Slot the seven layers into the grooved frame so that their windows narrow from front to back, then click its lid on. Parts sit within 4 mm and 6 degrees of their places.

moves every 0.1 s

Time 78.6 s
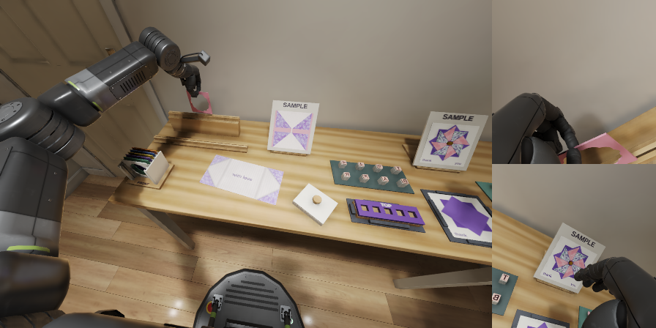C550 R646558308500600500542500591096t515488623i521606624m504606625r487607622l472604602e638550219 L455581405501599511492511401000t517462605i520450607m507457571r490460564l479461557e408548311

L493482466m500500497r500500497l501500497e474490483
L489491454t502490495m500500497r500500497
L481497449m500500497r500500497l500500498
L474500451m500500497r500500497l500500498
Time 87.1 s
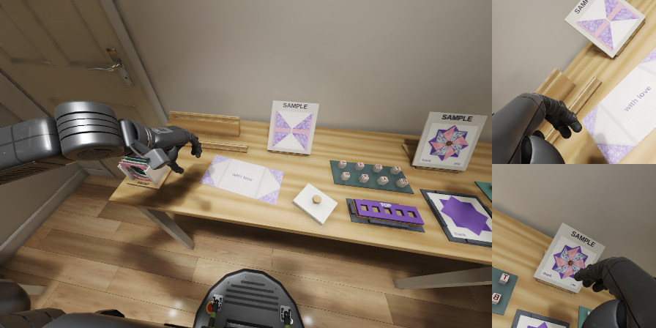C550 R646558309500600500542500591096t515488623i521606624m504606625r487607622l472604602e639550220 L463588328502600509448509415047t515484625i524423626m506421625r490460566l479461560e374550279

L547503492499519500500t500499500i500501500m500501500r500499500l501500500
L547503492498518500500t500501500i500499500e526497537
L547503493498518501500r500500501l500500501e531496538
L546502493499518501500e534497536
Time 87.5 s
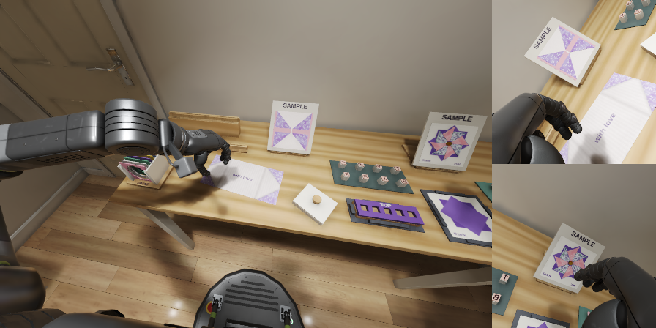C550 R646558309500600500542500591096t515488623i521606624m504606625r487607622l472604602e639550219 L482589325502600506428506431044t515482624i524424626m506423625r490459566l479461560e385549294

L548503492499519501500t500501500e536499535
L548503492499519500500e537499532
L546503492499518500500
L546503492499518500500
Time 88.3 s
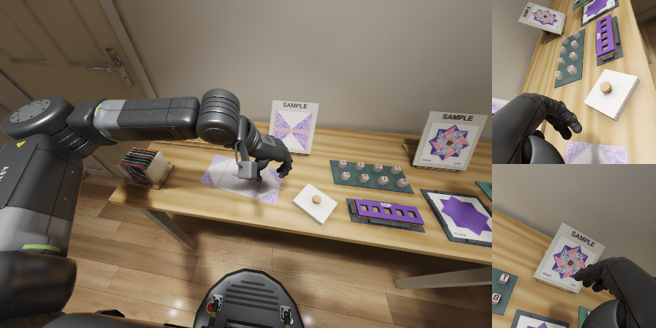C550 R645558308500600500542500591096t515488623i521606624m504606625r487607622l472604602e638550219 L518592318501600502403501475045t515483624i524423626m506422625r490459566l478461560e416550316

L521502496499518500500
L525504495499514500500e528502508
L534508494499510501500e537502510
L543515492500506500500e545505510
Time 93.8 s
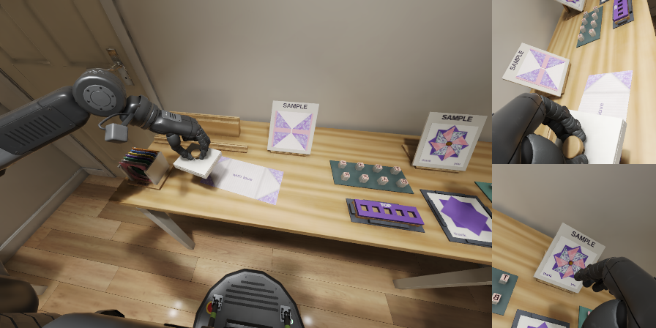C550 R646558309500600500542500591096t515488623i521606624m504606625r487607622l472604602e639550219 L463585332505600498407504463013t515464623i524437625m506436624r490458556l478459551e376553281

L443501512499493500500e482498465
L444501512499493500500
L444500512499493500500
L444501512500494499500
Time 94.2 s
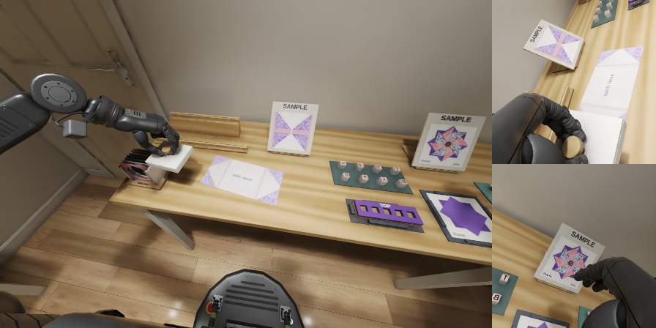C550 R646558309500600500542500591096t515488623i521606624m504606625r487607622l472604602e639551220 L441586337506600498411505454013t515464623i524437625m506436624r490458556l478459551e370553269

L444500512500494499500
L445501511500493500500
L450501510499494500500
L458500509500495500500
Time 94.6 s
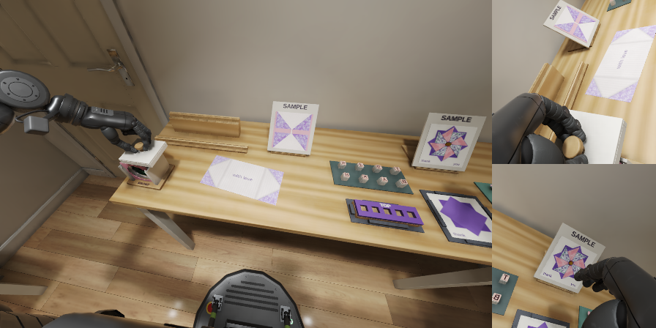C550 R646558309500600500542500591096t515488623i521606624m504606625r487607622l472604602e639551220 L419587342507600498416505447013t515464623i524437625m506436624r490458556l478459551e367553261

L470500507500496500500
L484500503
hold
L500499500
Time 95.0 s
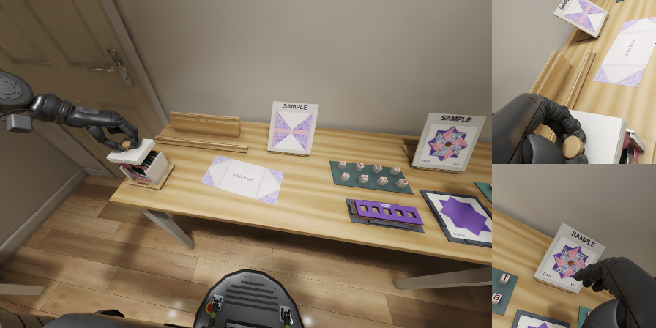C550 R646558309500600500542500591096t515488623i521606624m504606625r487607622l472604602e639551219 L411587343508600499417506444013t515464623i524437625m506436624r490458556l478459551e367553260

hold
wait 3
L501499501
hold
L501500500
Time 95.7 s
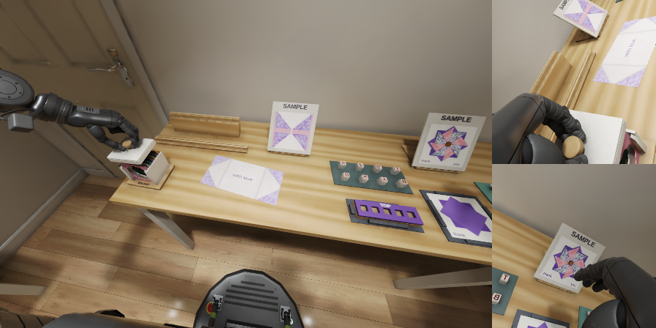C550 R646558309500600500542500591096t515488623i521606624m504606625r487607622l472604602e639550220 L411587344508600499417505444013t515464623i524437625m506436624r490458556l478459551e367553260

hold
hold
L500499500
L500501500499501499500
L499504500497502497500
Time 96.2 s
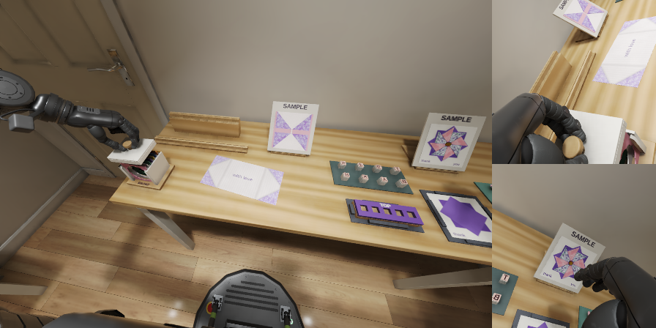C550 R646558309500600500542500591096t515488623i521606624m504606625r487607622l472604602e639550220 L412587344508600498417506444013t515464623i524437625m506436624r490458556l478459551e367553260

L499508500497503497500
L499509500498502498500
L499508500
L499506500
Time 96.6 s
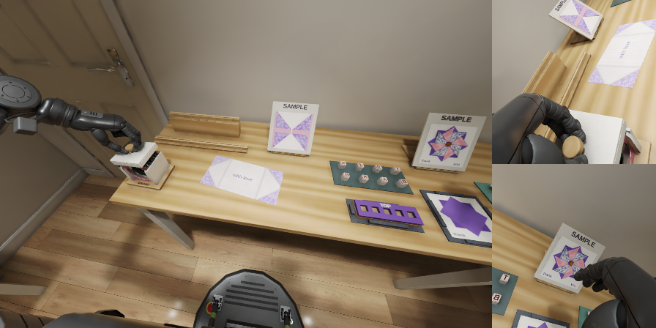C550 R646558309500600500542500591096t515488623i521606624m504606625r487607622l472604602e639550219 L411590344511599495416506446013t515464623i524437625m506436624r490458556l478459551e367554261

L500504500
L502502499
L503500499
L504499499
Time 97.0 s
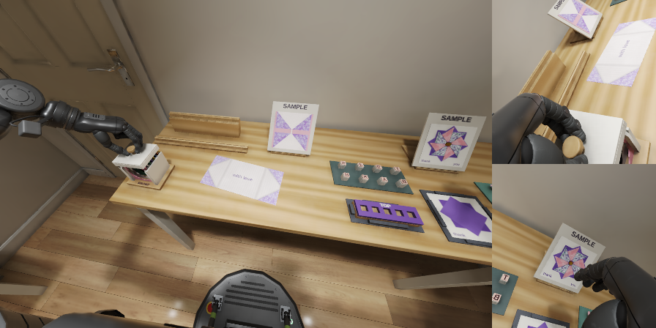C550 R646558309500600500542500591096t515488623i521606624m504606625r487607622l472604602e639550220 L412592343511599495416506446013t515464623i524437625m506436624r490458556l478459551e367554261

L504500499500500502500
L504501499501500504500
L503501499501500505500
L502501499501500505500
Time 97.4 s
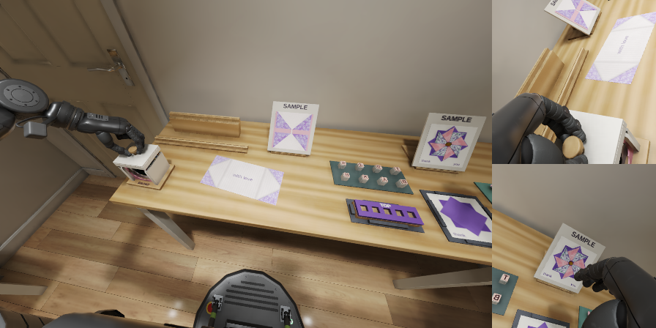C550 R646558309500600500542500591096t515488623i521606624m504606625r487607622l472604602e639550219 L413592343506600496416503446013t515464623i524437625m506436624r490458556l478459551e368554261

L501502500501500503500
L500503500
Li497512496m501508497r500499499
L499501500500500500500
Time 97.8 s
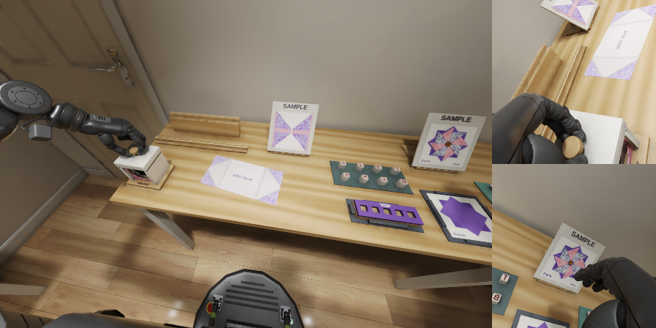C550 R646558309500600500542500591096t515488623i521606624m504606625r487607622l472604602e639550219 L413594343503600497416501446013t515464623i524437625m506436624r490458556l478459551e367554261

hold
hold
hold
L500500500
L500503500
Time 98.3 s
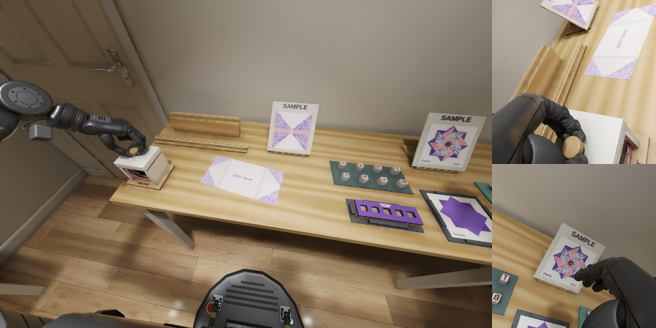C550 R646558309500600500542500591096t515488623i521606624m504606625r487607622l472604602e639550219 L413594343503600497416501446013t515464623i524437625m507436624r490457556l478459551e367554261

L500506499
L500507500
L500509500
L499510500
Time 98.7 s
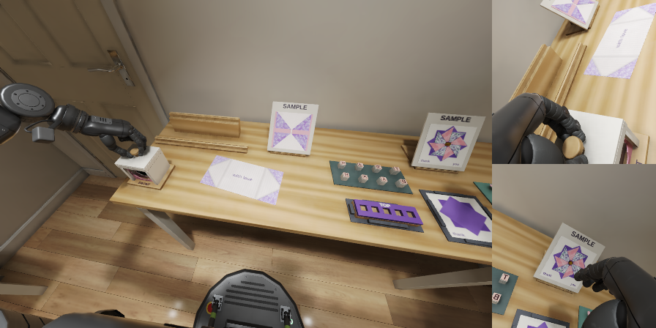C550 R646559309500600500542500591096t515488623i521606624m504606625r487607622l472604602e639551220 L413595344503600497416501446013t515464623i524437625m507436624r490457556l478459551e367554262

L499510500
hold
Lt502481493i498510497m499508497
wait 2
L499499501
L499497501
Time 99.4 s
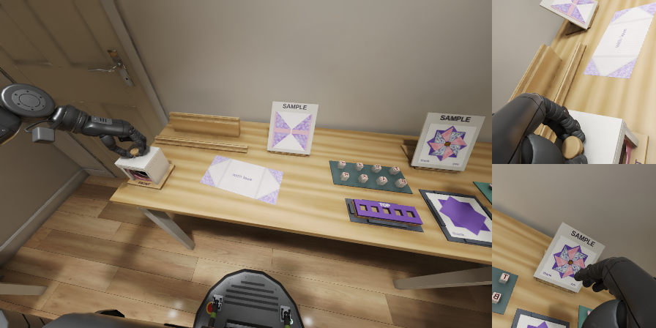C550 R646559309500600500542500591096t515488623i521606624m504606625r487607622l472604602e639551220 L413595344503600497416501446013t514464623i523437625m506436624r490457556l478459551e367554262

hold
L500497500
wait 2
L500498500t502485495i499508498m500506498
L500499500t501495498i500503499m500502499
Lt500501500i500499500m500499500
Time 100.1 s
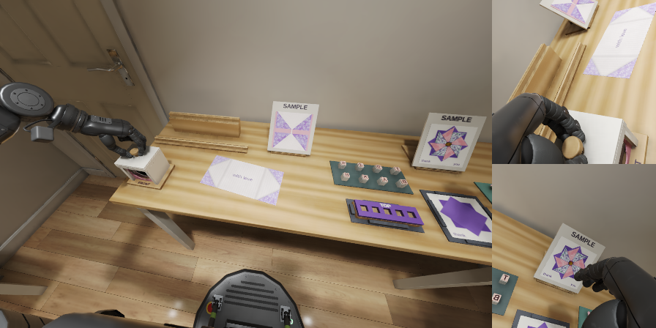C550 R646558309500600500542500591096t515488623i521606624m504606625r487607622l472604602e639550220 L413595343503600497416501446014t514465623i524436625m506436624r490457556l478459551e367554261

Lt500501500
Lt500502500i499498500m500498500
Lt500502500i500498500m500497500
Lt500508500i500494500m500493500r500501502l500501501
L500498500t500517501i500487500m500486501r500503503l501502503
Lt501519501i500485500m501483500r500502506l500502505
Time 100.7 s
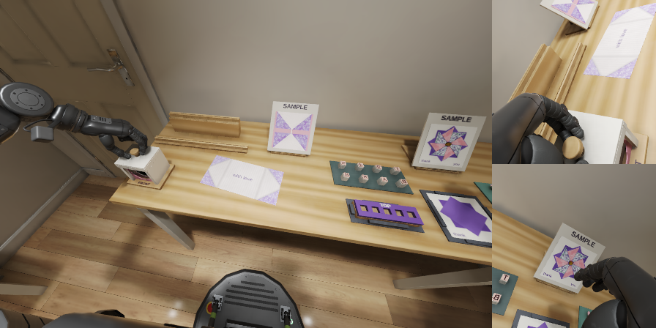C550 R646558309500600500542500591096t515488623i521606624m504606625r487607622l472604602e639550220 L413594343503600497416501446030t514474624i523429625m506428625r490459557l478460552e367554261

L500496500t501513501i500491500m501490500r500501504
L500489499m500498500r500500503l500500502
L499479499r500499504l500499503
L497467498r500500504
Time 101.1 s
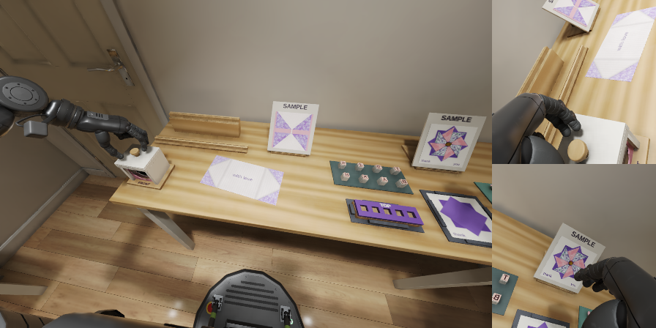C550 R646558309500600500542500591096t515488623i521606624m504606625r487607622l472604602e639550219 L413590343503600497416501446052t515487625i523420625m506419625r490460562l478461556e367554262

L495458497m500501500r500499503l501500502
L488456492r500500502l501500501
L482461488l501500501
L480470487l500500501
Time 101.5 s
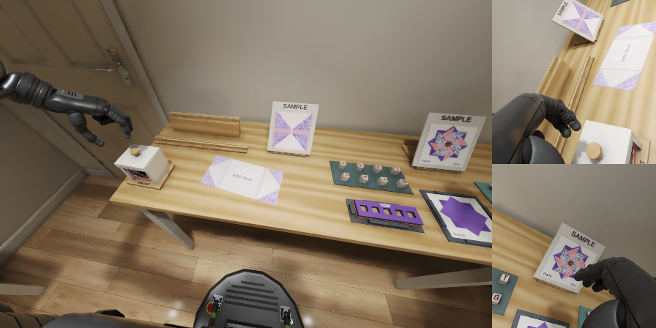C550 R646558309500600500542500591096t515488623i521606624m504606625r487607622l472604602e639550219 L409574341503600497416501446052t515487625i523420625m506419625r490459566l479460559e367552262

L484479490l500501501
L491489494
hold
hold
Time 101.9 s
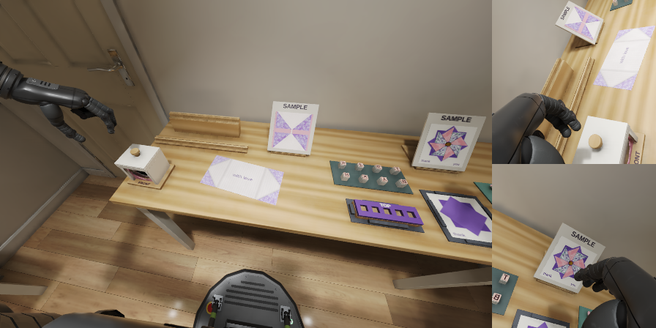C550 R646558309500600500542500591096t515488623i521606624m504606625r487607622l472604602e639550220 L404569338503600497416501446052t515487625i523420625m506419625r490459566l479461560e367552260

hold
hold
hold
hold
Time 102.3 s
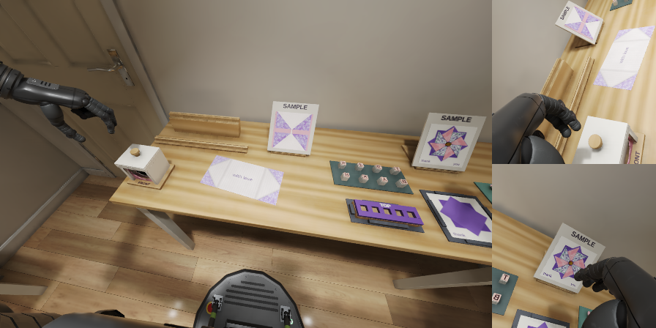C550 R646558309500600500542500591096t515488623i521606624m504606625r487607622l472604602e639550220 L404569338503600497416501446052t515487625i523420625m506419625r490459566l479461560e367552260

hold
hold
hold
hold
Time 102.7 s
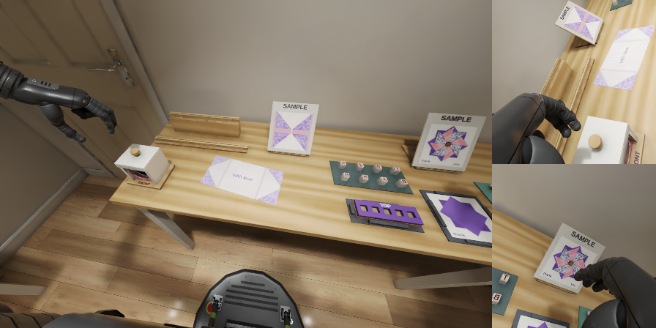C550 R646558309500600500542500591096t515488623i521606624m504606625r487607622l472604602e639550220 L404569338503600497416501446052t515487625i523420625m506419625r490459566l479461560e367552260

done
